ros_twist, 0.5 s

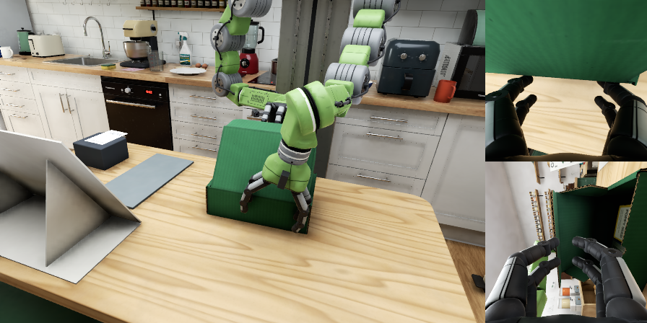R 416 -17 1042, 100 2 2, 2 1 -100, 19, tips 18 -17 145, 18 18 147, -18 18 147, -18 -17 145. L 628 50 924, -8 -21 -97, -4 98 -21, 98, tips 20 55 147, 18 -59 146, -18 -58 147, -18 58 147. Base. Camera 1168 159 1309, -85 -29 -44, -33 94 3

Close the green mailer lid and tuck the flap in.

right_twist: {linear: {x: 0.000, y: 0.000, z: 0.103}, angular: {x: -0.02, y: 0.94, z: -0.01}}
right_gripper: {position: 0.039}
right_thumb: {thumb_x: 0.000, thumb_y: -0.004, thumb_z: 0.001}
right_index: {index_x: 0.000, index_y: 0.008, index_z: -0.001}
right_middle: {middle_x: 0.000, middle_y: 0.006, middle_z: 0.000}
right_ring: {ring_x: 0.000, ring_y: 0.000, ring_z: 0.000}
left_twist: {linear: {x: 0.001, y: 0.000, z: -0.001}, angular: {x: 0.00, y: 0.00, z: 0.00}}
left_gripper: {position: 0.099}
left_thumb: {thumb_x: -0.003, thumb_y: 0.007, thumb_z: -0.001}
left_index: {index_x: 0.000, index_y: 0.000, index_z: 0.000}
left_middle: {middle_x: 0.000, middle_y: 0.000, middle_z: 0.000}
left_ring: {ring_x: 0.000, ring_y: 0.000, ring_z: 0.000}
cmd_vel: {linear: {x: 0.000, y: 0.000}, angular: {z: 0.000}}
